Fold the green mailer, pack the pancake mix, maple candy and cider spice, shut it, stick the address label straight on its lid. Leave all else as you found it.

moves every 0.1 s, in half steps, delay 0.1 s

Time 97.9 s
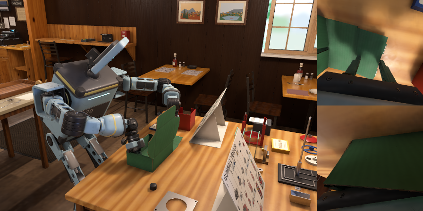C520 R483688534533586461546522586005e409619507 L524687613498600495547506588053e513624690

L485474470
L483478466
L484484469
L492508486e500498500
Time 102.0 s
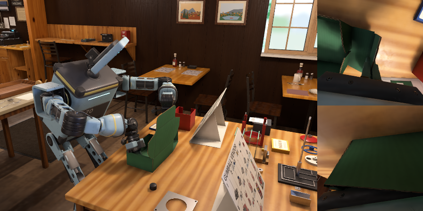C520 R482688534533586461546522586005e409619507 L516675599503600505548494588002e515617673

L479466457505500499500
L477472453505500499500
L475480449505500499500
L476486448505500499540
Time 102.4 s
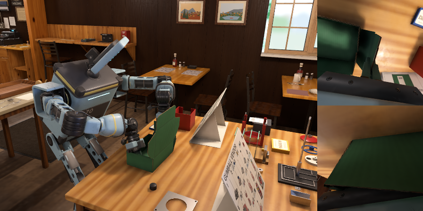C520 R483688534533586461546522586005e409619507 L513668592506599509547489587002e514613662

L476496448499500502540
L476502448492500505538
L477506449489500507500e492500474
L479510450489500507500
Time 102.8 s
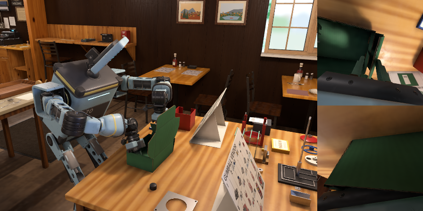C520 R483688534533586461546522586005e409619507 L506665581506599510547488587041e511612652

L481518454489500507500
L484528457489500507500
L488540467495500501500
L491546473503500499480
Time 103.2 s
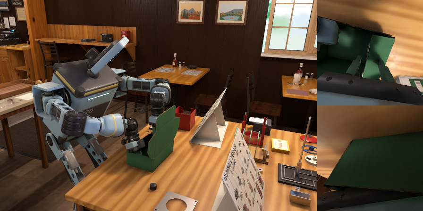C520 R483688534533586461546522586005e409619507 L501668572501600502548498588050e510614647

L496552484509500496500
L499550490510500495500
L501534494508500495500
hold
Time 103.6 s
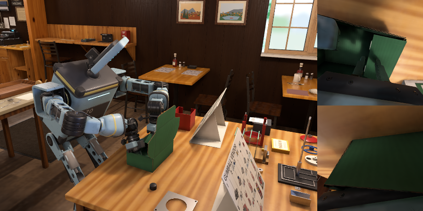C520 R483688534533586461546522586005e409619507 L499677568504600506548493588030e507619641

L504506498
hold
hold
hold
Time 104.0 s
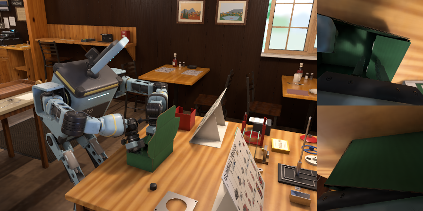C520 R483688534533586461546522586005e409619507 L499678568505600508547491588030e507619640

L512512500498500492484
L521520504496502484478
L525524506495502481500
L525522506495502481500
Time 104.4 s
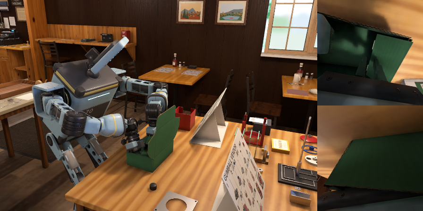C520 R483688534532586461546522586005e409619507 L501680569511599506547489587013e507619641

L525520508494502480500
L528518512492502479500e510494522
L528516515490502478500
L526514511488504477500
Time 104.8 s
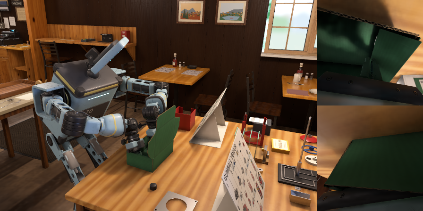C520 R483688534532586461546522586005e409619507 L505684572526597501547487587005e509619645

L528516512491504476500
L530518516490502478500
L529518518492500486500
R499544490 L526516516495500492500
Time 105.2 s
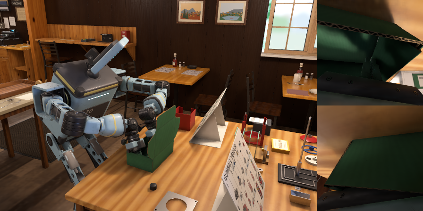C520 R482688533532586461546522586005e409619507 L508686574539592493548487587005e511620650

L520514510498500496500
hold
hold
hold
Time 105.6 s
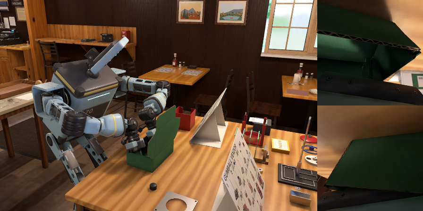C520 R482688533532586461546522586005e409619507 L510687576543589488548489587004e511620653

hold
hold
hold
hold
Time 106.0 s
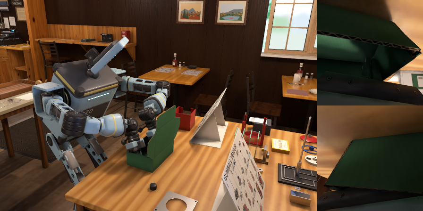C520 R482688533532586461546522586005e409619507 L510687576544589488548489587004e511620653

L514518504
L514524504
L513528506
L513528506
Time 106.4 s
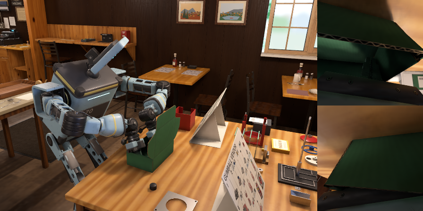C520 R482688533532586461546522586005e409619507 L510688576544589488548488587004e511621653

L510528506
L510530506e501506503
L510536506
L510538506
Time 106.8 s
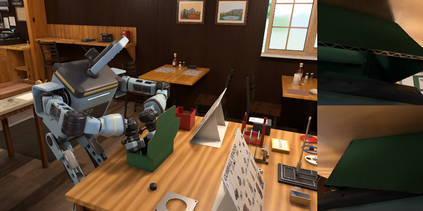C520 R482688533532586461546522586005e409619507 L511689576544589488547488587004e511621652

L511536505
hold
hold
R501546491
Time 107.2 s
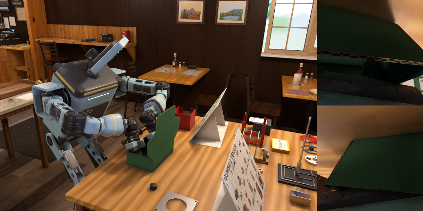C520 R482688533532586461546522586005e409619507 L511690576544589489548488587004e511622652

L511532505
R500544493 L511530505
R500532496 L507520500
R501518498 L503508495
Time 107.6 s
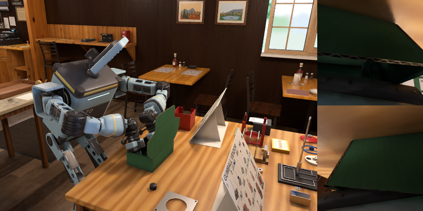C520 R482688533532586461546522586005e409619507 L511690576543589489548488587004e511622652

R502504501 L500496493
R500486504 L496480491
R495456509e495474497 L487452494
R486426512e491456495 L480426502
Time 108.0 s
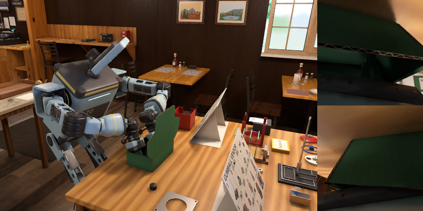C520 R482687534533586461546521586005e409619507 L510689575543590489547488587006e511621651

R480416514e486452492 L480416506500500500500
R478418513500500500540e487452494 L480418509502500501540
R474416505500498500540 L483416516500504500540
R466414498501498498540 L486414527498508499540e503448530
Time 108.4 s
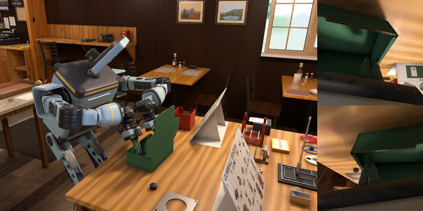C520 R479670537535585461547521586005e406608505 L506671576544589489547487587015e511612652

R459412491504498498540 L490412539499512497540
R453412485504496498540 L495410546499516497540
R450414482503494499540 L498412550501516498540
R450412482503494499537 L499412548501516498527
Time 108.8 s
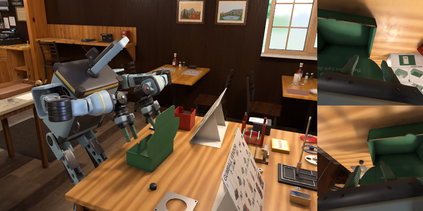C520 R470650535537585463545518587063e396599501 L504652583544588484555488583073e512601662

R451412480504496498500e434462486 L499412548499516497500e494458564
R450414482504496498500e434464490 L498412550498516499500e491460565
R450412482503496499500e435470491 L498410550498518499500e489466561
R452410483503496499500e438472495 L498410550499518497500e489470557
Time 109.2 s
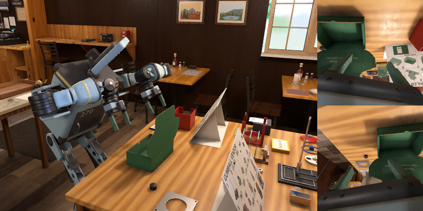C520 R460634532540585466542515589100e381591497 L504635592543588479563487577100e512593676

R452412483504496498500e439476496 L498412550501516498500e486472554
R455418482504496498500e445482497 L496420545501514498500e484476549
R472450488e468490499 L497450528500510500500
L501484510500504500500
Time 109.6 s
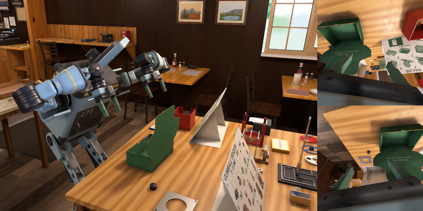C520 R448612528543585470539512591100e368586496 L503613604541587472573487567100e509587688

R501500498
hold
R500500500
L498500499
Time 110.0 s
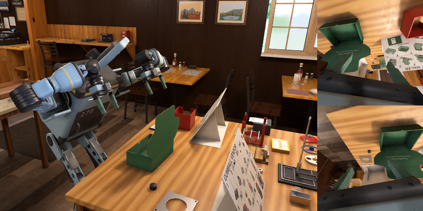C520 R447610527543585471539512591100e366585496 L503611606541587471574487566100e508586690

L498500499
L497498501
R499500502
R499500502
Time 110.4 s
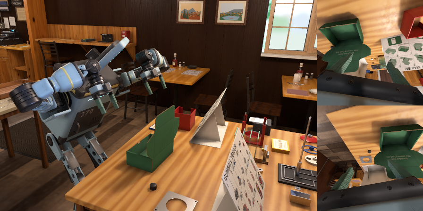C520 R447610527543585471539512591100e367585496 L503611606541587471574487566100e508586690

hold
hold
hold
B497502493
B494504482
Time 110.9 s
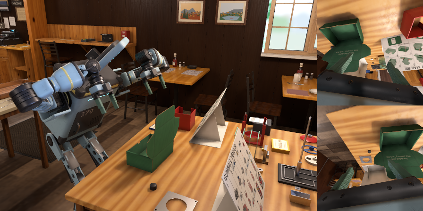C520 R446610527543585470539512591100e367585496 L503611605541587471574487566100e508586690

B491506471
B488508461
B485510451
L499500502 B482512442
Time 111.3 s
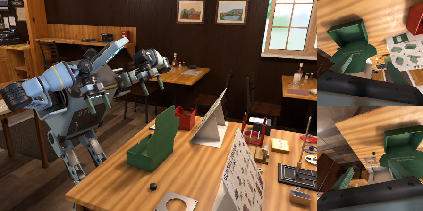C520 R436610526541585467546512588100e354585502 L498611600538587468579487560100e510586683

B480514435
B478515429
B477516425
B477517422
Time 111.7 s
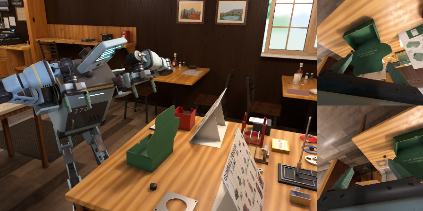C520 R407610528533585459564512576100e325585519 L484611586530587461590487541100e514586667

B476517421
B476517422
B477516424
B479515428
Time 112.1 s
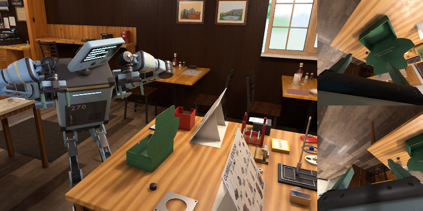C520 R377610537522585452580512558100e296585547 L465611575520587455597487518100e514586646

B480514433
B482513440
B484511449
B487509458
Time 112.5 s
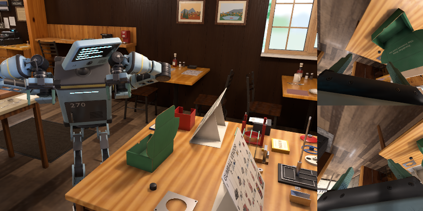C520 R355610549512585449590512542100e276585576 L449611569511587451599487499100e510586629

B490506468
B493504478
B497502489
B497501496
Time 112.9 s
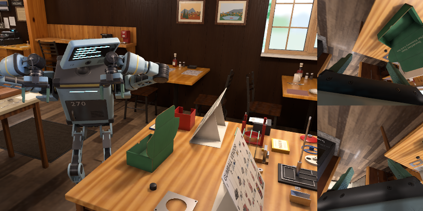C520 R345610556508585448593512534100e268585592 L441611568507587451599487490100e506586621

B493501496
B487502490
B481503484
B474504479
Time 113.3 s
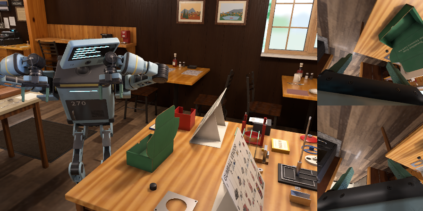C520 R343610560507585448594512532100e267585598 L439611570506587451598487488100e505586621

B468505475
B463506471
B458507466
B453508462
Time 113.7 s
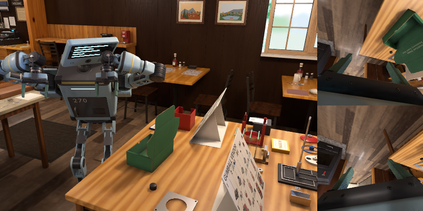C520 R334610578502585448596512524100e262585619 L431611580502587450597487480100e501586626

B449509459
B445510456
B441511452
B437512449
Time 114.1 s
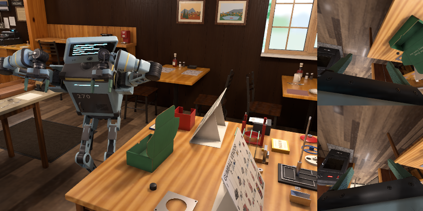C520 R323610608496585448599512511100e257585657 L419611597495587451594487468100e495586633

B434513447
B432513446
B431513444
B430514443
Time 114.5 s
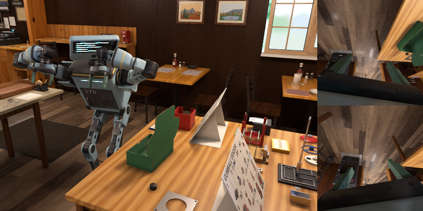C520 R315610647487585449599512495100e258585705 L408611622487587452587487453100e489586644

B428514442
B428514442
B428514442
B429514443
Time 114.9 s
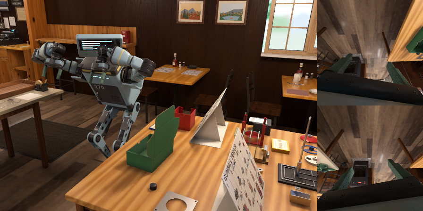C520 R314610691479585452597512478100e267585758 L401611649479587455578487439100e485586657

B431514444
B433513445
B435512447
B437512450
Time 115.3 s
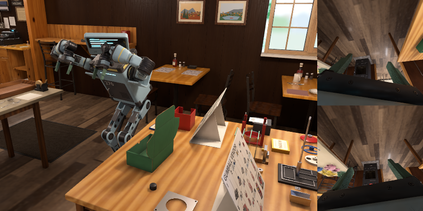C520 R319610727472585456592512464100e285585806 L399611673473587458568487428100e482586670

B440511453
B444510455
B449509458
B454508462
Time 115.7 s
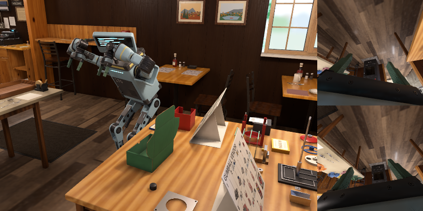C520 R330610766465585461585512449100e307585845 L400611700466587463555487418100e483586682

B459507467
B463506471
B469505475
B475504480
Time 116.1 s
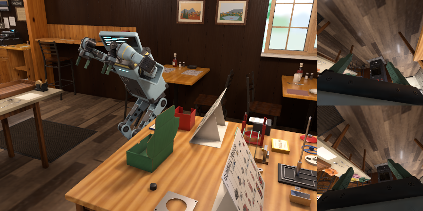C520 R339610786462585464581512442100e326585871 L403611714463587466548487413100e483586690

B481503485
B487502489
B493501494
B496501498
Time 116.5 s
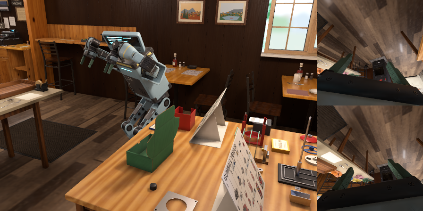C520 R345610797460585466578512438100e336585882 L405611721461587468543487411100e484586693

B493505500
B485510499
B476516498
B469521497
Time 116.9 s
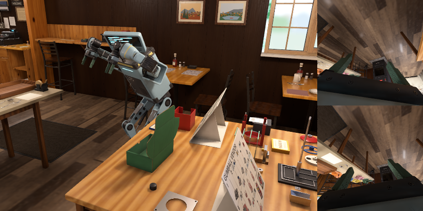C520 R349610798460585467577512438100e340585883 L409611722462587469543487411100e487586694

B462525496
B457528496
B452531496
B449534495
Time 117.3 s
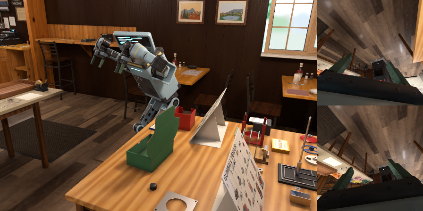C520 R370610801460585467577512437100e360585886 L429611725461587469542487410100e505586695

B447536494
B446537495
B445537495
B446536495
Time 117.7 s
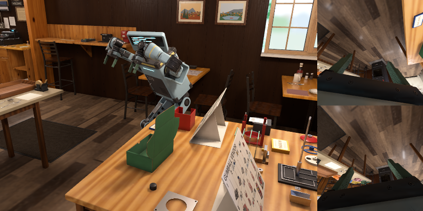C520 R398610805459585468576512436100e388585890 L455611728460587470540487409100e530586697

B449534495
B453531496
B457528496
B463525496
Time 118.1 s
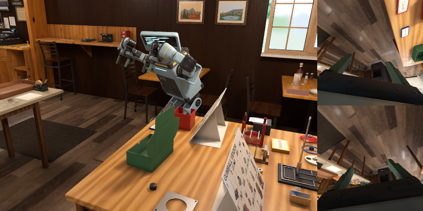C520 R424610808458585468575512434100e416585893 L480611730460587470539487409100e555586698

B469521497
B476516498
B484511498
B492505499
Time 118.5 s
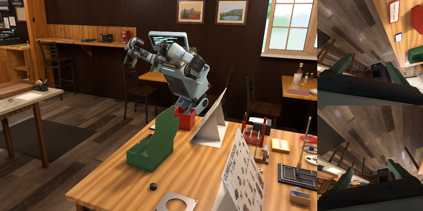C520 R439610810458585469574512434100e433585895 L495611731459587471538487409100e571586699

B498502501
B501503504
B503508508
B503512512
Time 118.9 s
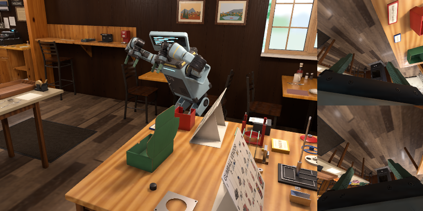C520 R440610808458585468574512434100e436585895 L496611730460587470539487409100e574586699

B503516516
B504520520
B505523523
B506526526
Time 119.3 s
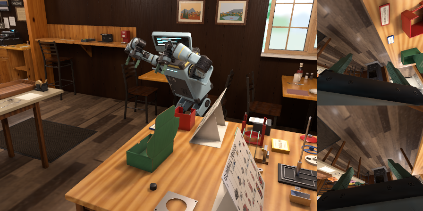C520 R444610797460585466577512438100e436585882 L504611722461587469543487411100e583586693

B507528529
B508531532
B508533534
B508535536
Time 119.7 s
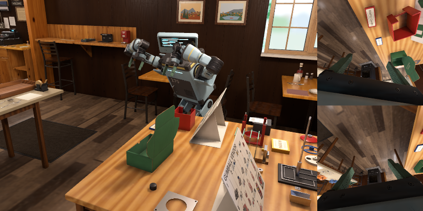C520 R454610772463585463583512446100e437585860 L521611703465587465551487415100e600586684

B508537538
B508538539
B509539540
B509539540
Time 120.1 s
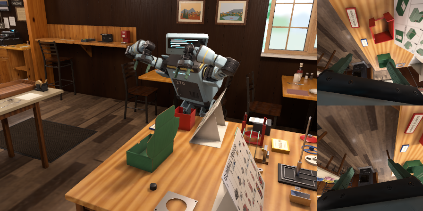C520 R470610745468585459589512456100e443585830 L544611684469587461561487422100e624586674

B509538540
B509538539
B508537538
B508536537
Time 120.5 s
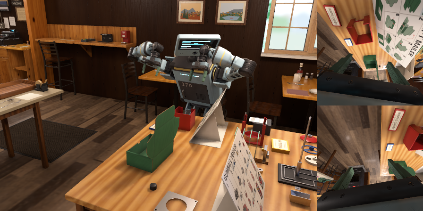C520 R486610721472585456593512465100e451585800 L567611668473587458569487429100e651586667

B508535535
B508533533
B507530531
B506527528
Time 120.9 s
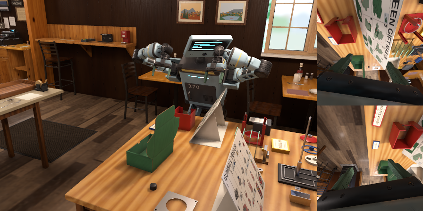C520 R508610697478585453596512477100e463585774 L594611654478587455577487437100e675586663

B506524525
B505521522
B504517518
B504514514
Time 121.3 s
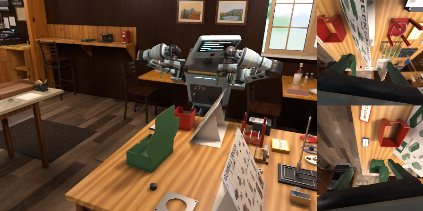C520 R523610684481585451598512484100e473585756 L612611647482587454581487443100e693586662

B503510511
B502506507
hold
hold
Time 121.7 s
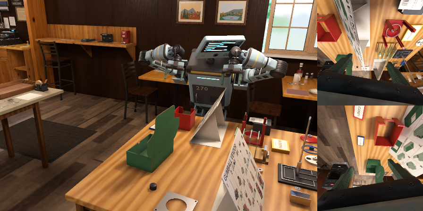C520 R528610679483585451598512486100e477585748 L619611645483587453583487446100e701586662

hold
hold
hold
R497538517510512492492 L534502471508498498510
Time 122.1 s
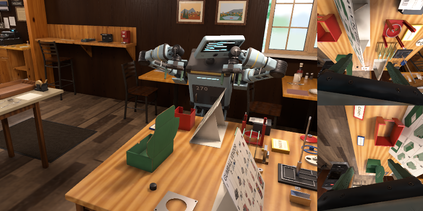C520 R528610679483585451598512486100e477585748 L618611645483587453583487445100e701586662

R493576535520526486500 L569502444514494497500
R493592542524530484500 L584502432518492497500
R495590544525530482500e489530507 L584502432519494495500
R494588545525530482500 L581502432518494494500
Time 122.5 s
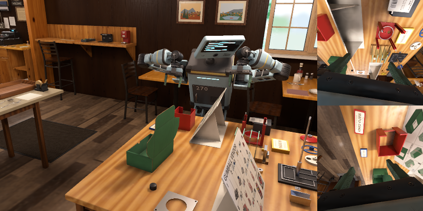C520 R527623685484592463596506473092e475590749 L630611635486591460585490447110e708591664

R494588545525530482500 L580502434516492496500e525510513
R495588544525530482500 L580502434516492496500
R496588542524530484500 L581500432516492496500
R496588542524530484500 L581502432518492494500
